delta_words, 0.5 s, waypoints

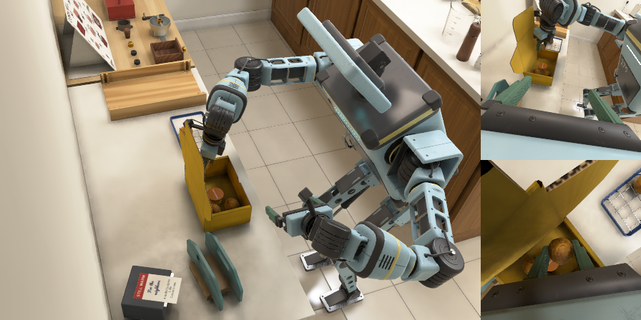R -48 1167 1094, -25 97 4, 12 -1 99, 43. L 193 997 802, -30 50 81, 94 1 34, 110. Base. Camera 1283, 5 72 69, 100 -6 0

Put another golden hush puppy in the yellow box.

R right 1 down 9 near 12 tipaway 0 close 2 L right 0 B500499500
